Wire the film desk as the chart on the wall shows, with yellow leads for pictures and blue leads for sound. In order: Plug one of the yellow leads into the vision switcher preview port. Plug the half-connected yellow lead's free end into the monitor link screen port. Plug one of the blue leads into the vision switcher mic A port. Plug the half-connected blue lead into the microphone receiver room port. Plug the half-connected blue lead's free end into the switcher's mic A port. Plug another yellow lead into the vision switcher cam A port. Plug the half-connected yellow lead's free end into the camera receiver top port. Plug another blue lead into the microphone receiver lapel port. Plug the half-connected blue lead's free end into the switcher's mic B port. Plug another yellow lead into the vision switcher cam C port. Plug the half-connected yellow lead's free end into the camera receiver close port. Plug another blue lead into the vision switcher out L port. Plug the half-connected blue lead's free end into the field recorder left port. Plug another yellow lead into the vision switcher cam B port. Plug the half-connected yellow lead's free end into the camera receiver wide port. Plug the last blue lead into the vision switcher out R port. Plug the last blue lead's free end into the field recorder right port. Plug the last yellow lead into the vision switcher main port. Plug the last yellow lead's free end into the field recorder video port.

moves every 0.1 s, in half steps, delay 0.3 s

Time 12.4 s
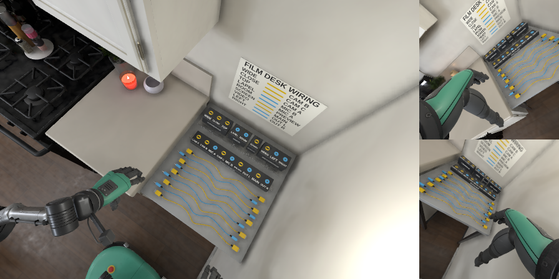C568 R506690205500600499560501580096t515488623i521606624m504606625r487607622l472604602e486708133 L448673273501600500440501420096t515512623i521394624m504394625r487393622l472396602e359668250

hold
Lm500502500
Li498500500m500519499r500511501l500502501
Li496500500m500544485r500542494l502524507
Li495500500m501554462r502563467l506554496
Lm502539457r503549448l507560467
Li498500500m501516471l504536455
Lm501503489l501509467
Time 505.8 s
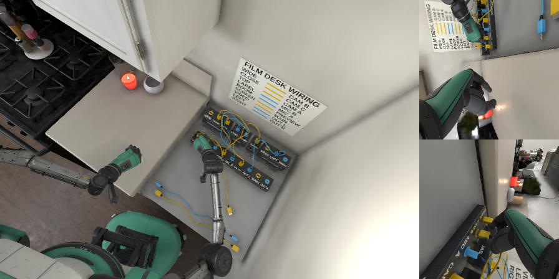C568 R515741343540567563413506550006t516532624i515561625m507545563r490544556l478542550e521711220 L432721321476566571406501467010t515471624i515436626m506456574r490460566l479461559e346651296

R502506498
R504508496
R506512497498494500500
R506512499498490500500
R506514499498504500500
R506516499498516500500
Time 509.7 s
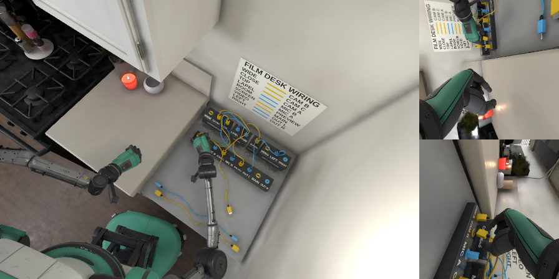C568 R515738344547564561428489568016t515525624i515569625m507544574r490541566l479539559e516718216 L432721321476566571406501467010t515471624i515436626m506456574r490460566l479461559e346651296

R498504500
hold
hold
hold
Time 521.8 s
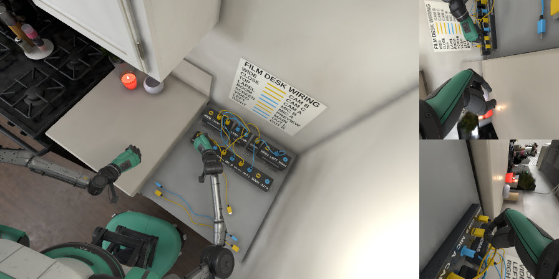C568 R515738343541566563416500554000t514542624i516558625m506544566r490541558l479541553e522710219 L432721321476566571406501467010t515471624i515436626m506456574r490460566l479461559e346651296

R508532497m500501499r500502499l500501499
R504534496
R506532497
R510526499
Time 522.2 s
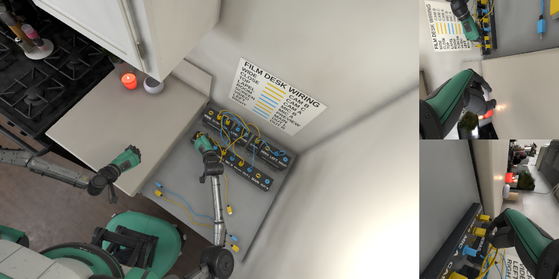C568 R516739343541565564416500554000t512543624i516560626m507544563r490542556l478541552e522710218 L432721321476566571406501467010t515471624i515436626m506456574r490460566l479461559e346651296

hold
hold
R510526497
hold
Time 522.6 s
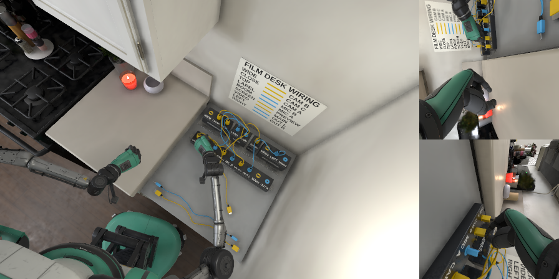C568 R516740343540565564416499554000t512544624i515560626m507545562r490543556l478542551e522711218 L432721320476566571406501467010t515471624i515436626m506456574r490460566l479461559e346651296

R512528495
R515528493
hold
R512530495
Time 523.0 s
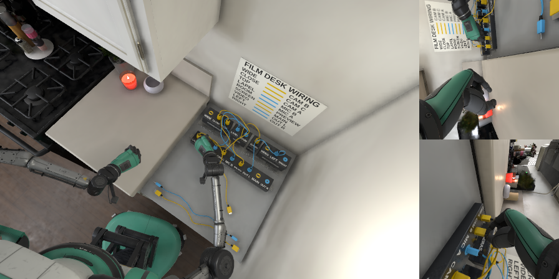C568 R516740343540565564416499554000t513544624i515560626m507545562r490543556l478542551e523711218 L432721321476566571406501467010t515471624i515436626m506456574r490460566l479461559e346651296

hold
hold
hold
hold
hold
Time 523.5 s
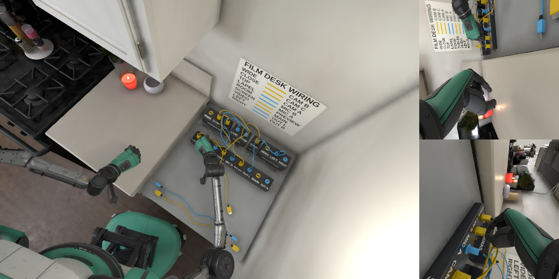C568 R516740342540565565416499554000t513546623i515562626m507545562r490543556l478542551e523710217 L432721321476566571406501467010t515471624i515436626m506456574r490460566l479461559e346651296

R508518497
R504508498
R502502500
R500496500
R500498498
R500502498t502511496i503481494
Rt502504498i502487496m500500502r500499502l501499502
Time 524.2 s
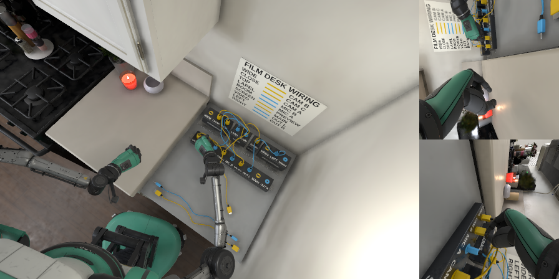C568 R516739342540566563416500554000t514546623i515562626m507545562r490543556l478542551e523710218 L432721321476567571406501467010t515471624i515436626m506456574r490460566l479461559e346651296

Rt501491500i500499498m500499507r500498506
Rt500482501i499506499m500500507r500497507l501498507
Rt500481501i499508499m500499508r500498507l500498504
Rt500488501i500507500l500499502
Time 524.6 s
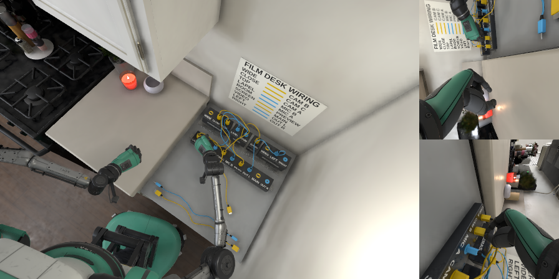C568 R516739342541566563416501554000t515544624i516561626m507545563r490543556l478542551e523710218 L432721321476566571406501467010t515471624i515436626m506456574r490460566l479461559e346651296

Rt500496500i500506500m500499504l500500502
Rr500500502
R498500500i500501500
R493492489i500498500l500500501
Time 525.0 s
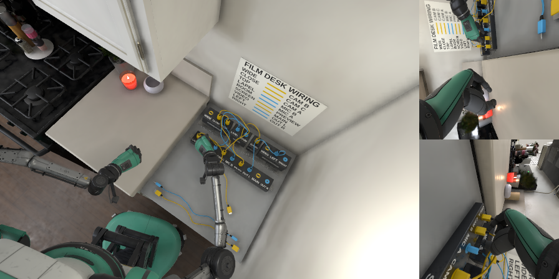C568 R516739342541567562416501554015t515526625i515568625m507543572r490540565l478540556e523710218 L432721321476566571406501467010t515471624i515436626m506456574r490460566l479461559e346651296

R488484479
R484476473
R482474472
R484472479500500502500l501499501
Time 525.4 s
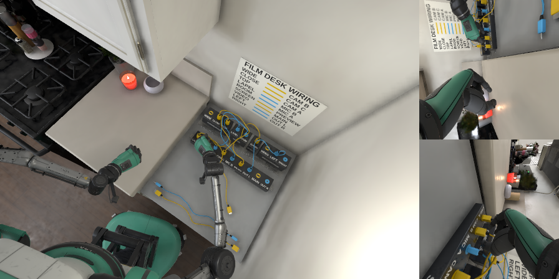C568 R516739341541567562416501554017t515525624i515570625m507543574r490540566l478540558e523710217 L432721321476567571406501467010t515471624i515436626m506456574r490460566l479461559e346651296

R489476483
R493486491
hold
R500500500
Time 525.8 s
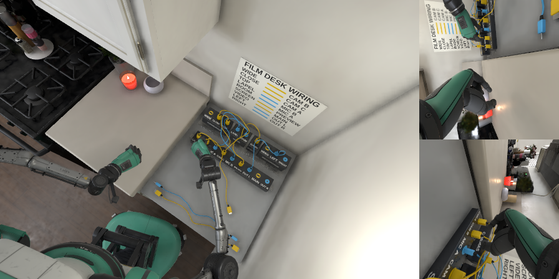C568 R512734336541567562416501554016t515525624i515569625m507543574r490540566l479539559e526709213 L432721321476566571406501467010t515471624i515436626m506456574r490460566l479461559e346651296

hold
hold
R489480493
R473458484
R452440472
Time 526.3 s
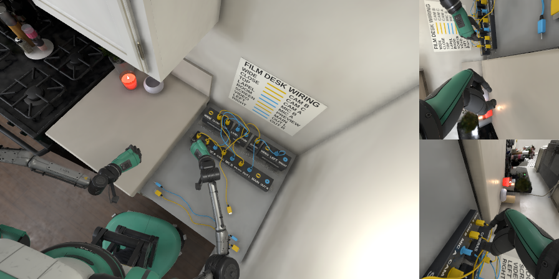C568 R511732335540567562416500554016t515525624i515569625m507543574r490540567l479539560e526708212 L432721321476566571406501467010t515471624i515436626m506456574r490460566l479461559e346651296

R437434463
R425442456
R418458451
R412478448
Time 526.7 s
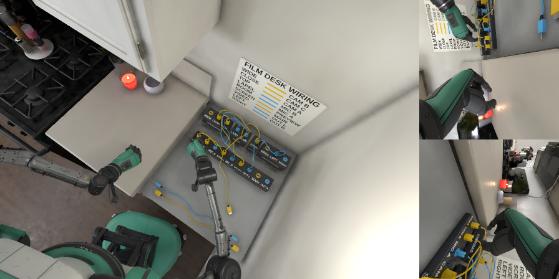C568 R506725332540567562416500554016t515525624i515569625m507543574r490540567l479539560e527707211 L432721321475566571406501467010t515471624i515436626m506456574r490460566l479461559e346651296

R410494446
R412514448
R420526453
R439528465
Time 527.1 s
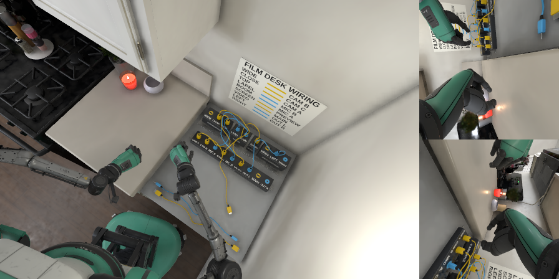C568 R489715322541567562416500554016t515525624i515569625m507543574r490540567l479539560e527707210 L432721321475566571406501467010t515471624i515436626m506456574r490460566l479461559e346651296

R462524477
R483514489
hold
hold
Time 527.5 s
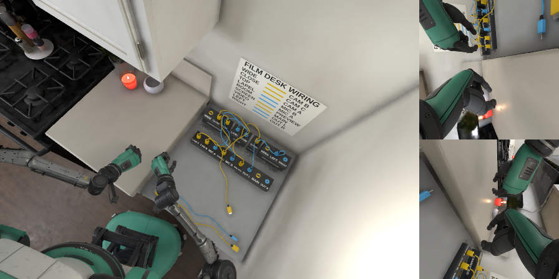C568 R473719312541567562416500554016t515525624i515569625m507543574r490540567l479539560e524713208 L432721321476567571406501467010t515471624i515436626m506456574r490460566l479461559e346651296

hold
Re488514499
Re464540495
Re444558493
Re434562494
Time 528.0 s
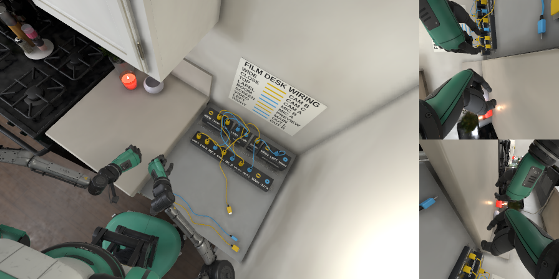C568 R471721310541567562416500554016t515525624i515569625m507543574r490540567l479539560e523714208 L432721321476566571406501467010t515471624i515436626m506456574r490460566l479461559e346651296

Re428560496
Re420556497
Re416550499
R500500500e412544501
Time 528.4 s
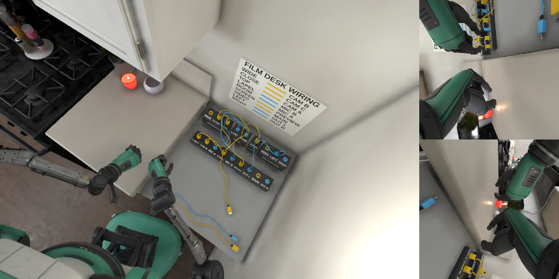C568 R471721310540567562416500554016t515525624i515569625m507543574r490540567l479539560e513724206 L432721321475567571406501467010t515471624i515436626m506456574r490460566l479461559e346651296

Re407538502
R502498500e403530504
Re427518504
R500500500
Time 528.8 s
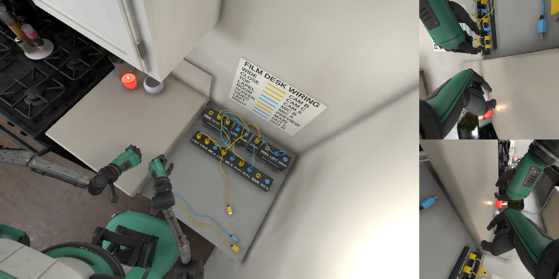C568 R471721310540567562416500554016t515525624i515569625m507543574r490540567l479539560e496735206 L432721321475566571406501467010t515471624i515436626m506456574r490460566l479461559e346651296

hold
hold
hold
hold
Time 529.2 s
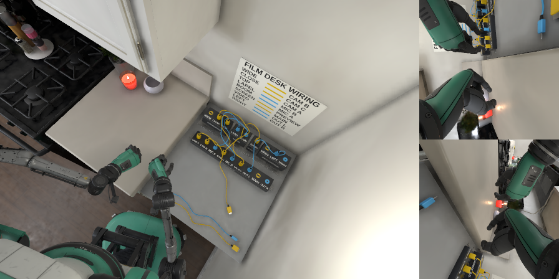C568 R471721310540567562416500554016t515525624i515569625m507543574r490540567l479539560e482739206 L432721321476567571406501467010t515471624i515436626m506456574r490460566l479461559e346651296

B500499496
B501497486
B501494473
B501491462
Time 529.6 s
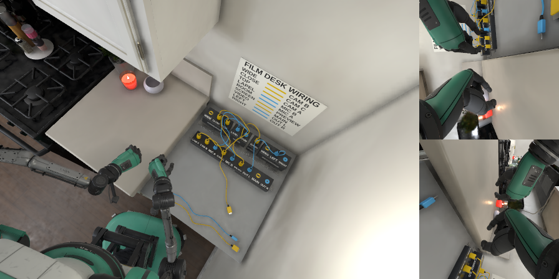C568 R471721310540567562416500554016t515525624i515569625m507543574r490540567l479539560e482739206 L432721321476567571406501467010t515471624i515436626m506456574r490460566l479461559e346651296

B501488452
B502486442
B502485434
B502483428
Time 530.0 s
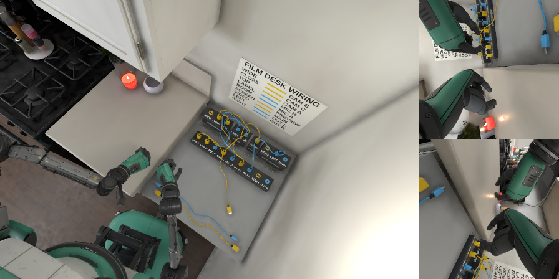C568 R483721305546567558421501561016t515525624i515569625m507543574r490540567l479539560e484739201 L445721318482567572403501475010t515471624i515436626m506456574r490460566l479461559e355651300

B502482424
B502481421
B502482420
B502482421
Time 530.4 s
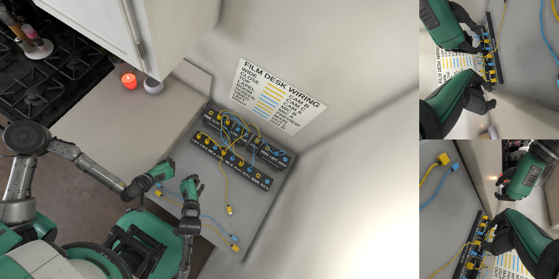C568 R508721287556567548435501576016t515525624i515569625m507543574r490540567l479539560e489739186 L474721308496567575400501495010t515471624i515436626m506456574r490460566l479461559e381651307

B502483425
B502483430
B502485437
B501487445
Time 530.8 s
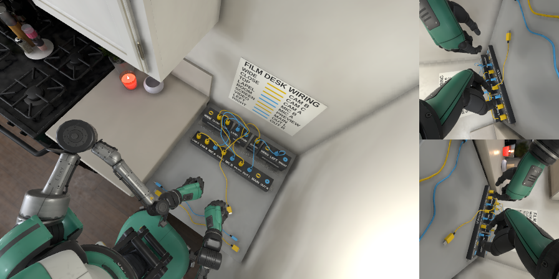C568 R533721261566567534454500589016t515525624i515569625m507543574r490540567l479539560e490739167 L505721289514567573402501518010t515471624i515436626m506456574r490460566l479461559e413651310

B501490455
B501492465
B501495477
B501497489
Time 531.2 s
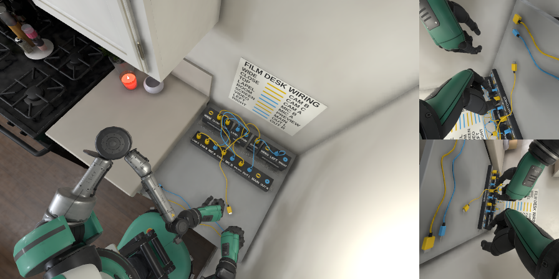C568 R547722237571567522470500595016t515525624i515569625m507543574r490540567l479539560e488739151 L524721270526566570406500535010t515471624i515436626m506456574r490460566l479461559e440651306

hold
hold
hold
hold
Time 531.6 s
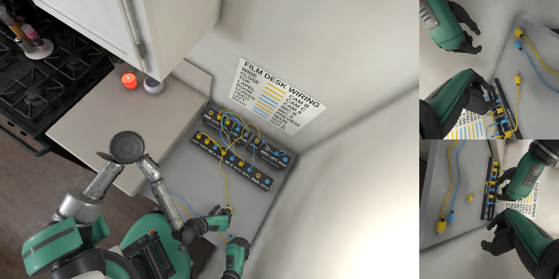C568 R551721229572567518476500597016t515525624i515569625m507543574r490540567l479539560e487739145 L530721263531566568409501540010t515471624i515436626m506456574r490460566l479461559e450651304

hold
hold
hold
L502494502492498501500
L504488504484494501500t501501500i500499500
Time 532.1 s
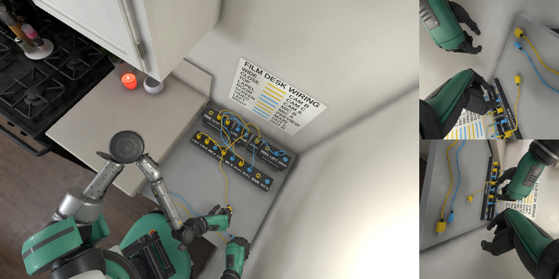C568 R550721229572567518476500597016t515525624i515569625m507543574r490540567l479539560e487739145 L530721263531566568409501540010t515471624i515436626m506456574r490460566l479461559e450651304

L505482508476490502500
L509482513468490503500t500501500
L514480519464488503500
L518484522464488503500t500501500
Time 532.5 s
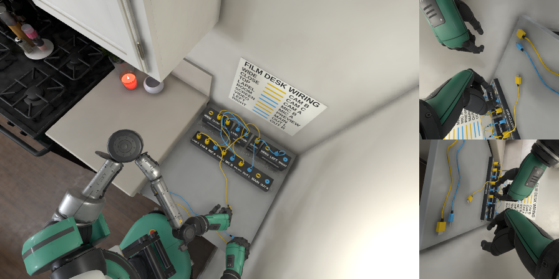C568 R551721229572567518476500597016t515525624i515569625m507543574r490540567l479539560e487739145 L530720263529570565408503539010t515471624i515436626m506456574r490460566l479461559e448651305

L520492524466488503500
L520504526466488503500i500499500e477508512
L520514524464488503500
L516520521464488503500t500501500
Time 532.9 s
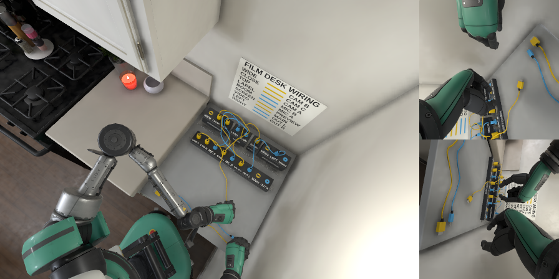C568 R550721229572567518476500597016t515525624i515569625m507543574r490540567l479539560e487739145 L533717266523585548405509529011t515472624i515435626m506456574r490460566l479461559e441652309

L512524519466490503500
L510526519466490501500
L511528515466488501500i499499500
L509530515464488503500
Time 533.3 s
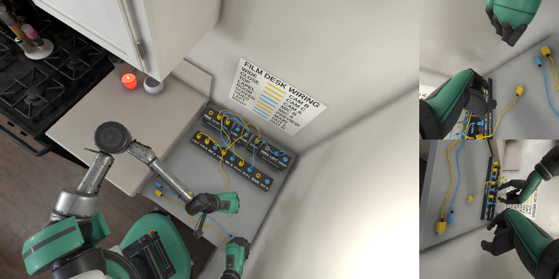C568 R551721229572567518476500597016t515525624i515569625m507543574r490540567l479539560e487739145 L536720270517595526402513518012t515472624i516434626m506456574r490460566l479461559e437655311

L507530513464488503500
L507532513466488503500t500501500i500499500
L505532510466488503500
L505532508466488503500i500499500e498518502
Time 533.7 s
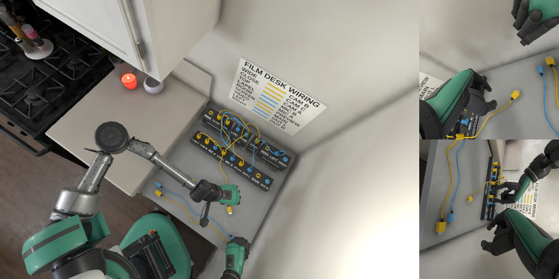C568 R550721229572567518476500597016t515525624i515569625m507543574r490540567l479539560e487739145 L539726273515599502401514507013t515473624i515434626m506456574r490460566l479461559e435660313

L503532508466488503500i500499500
L503532508464488503500t500501500i500499500
L501528508464488503500i500499500
L501526508466488503500
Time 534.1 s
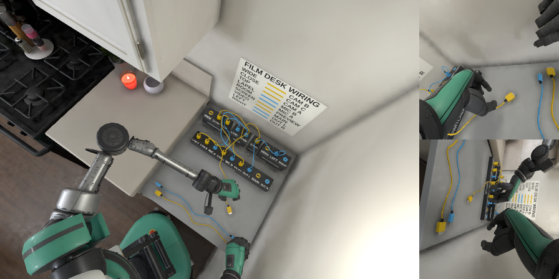C568 R550721229572567518476500597016t515525624i515569625m507543574r490540567l479539560e487739145 L540732274513597480401513496014t515474624i515433626m506456574r490460566l479461559e433665314

L499524508466488503500
L501522506466488503500
L500518504470490501500
L500514504476492502500
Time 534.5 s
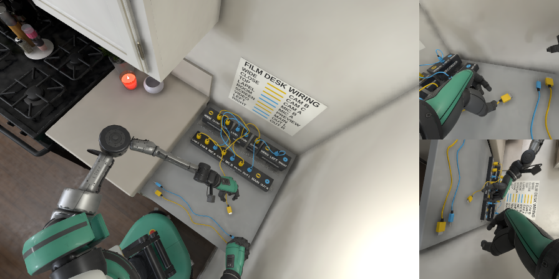C568 R550721229572567518476500597016t515525624i515569625m507543574r490540567l479539560e487739145 L540739275514588454402507483015t515474624i515432626m506456574r490460566l479461559e432671314

L500510502486496501500
L500506500494498499500
hold
hold
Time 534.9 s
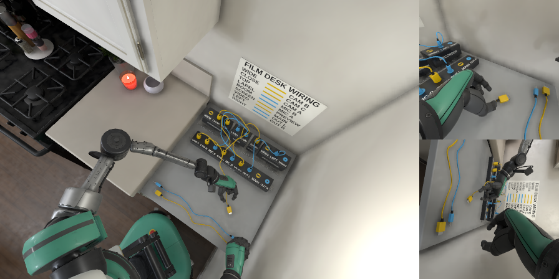C568 R550721229572567518476500597016t515525624i515569625m507543574r490540567l479539560e487739145 L541742276517576437403501475015t515475624i515432626m506456574r490460566l479461559e430680314

hold
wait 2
L501504488
L502510476500500502500
L505516468
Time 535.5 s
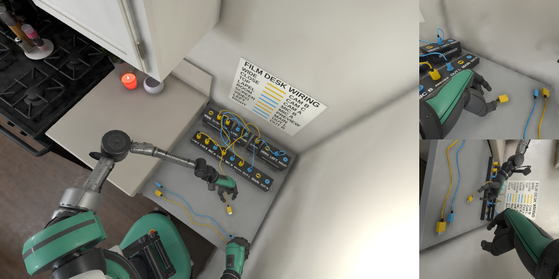C568 R550721229572567518476500597016t515525624i515569625m507543574r490540567l479539560e487739145 L541743276517574435403501475015t515475624i515432626m506456574r490460566l479461559e429682313

L505520468
L504524472e517502493
L504526480e519508492
L501524488500502500500e513508493
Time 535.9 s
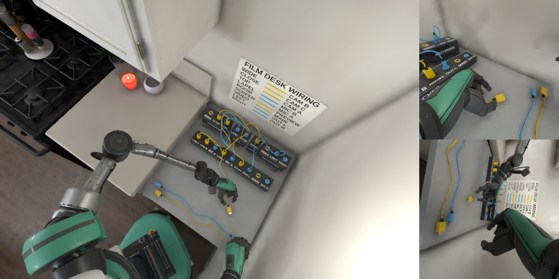C568 R550721229572567518476500597016t515525624i515569625m507543574r490540567l479539560e487739145 L541745272517574435403500475015t515475624i515432626m506456574r490460566l479461559e432682313

L501518494
L500508498
hold
Li499499500
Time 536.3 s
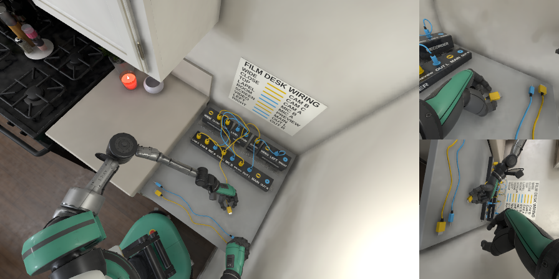C568 R550721229572567518476500597016t515525624i515569625m507543574r490540567l479539560e487739145 L542751267516574435403500475015t515475624i515432626m506456574r490460566l479461559e435683311

Lt500495500i500505500
hold
Li500506500
Lt499496500i500506500
Li500506500
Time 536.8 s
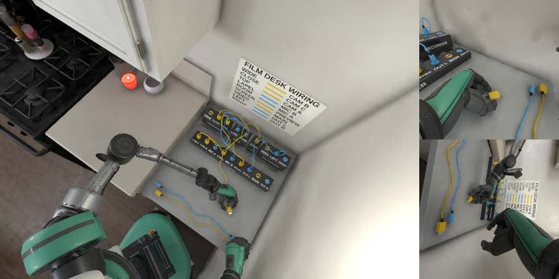C568 R550721229572567518476500597016t515525624i515569625m507543574r490540567l479539560e487739145 L542751267516574435403500475014t516474624i515433626m506456574r490460566l479461559e435683311

Lt500495499i501507498
Lt502483494i503519492m500500497r500500498l500500498
Lt503472488i505528486r500500497
L498500500t503469486i506530485m500500497r500500497l501500497
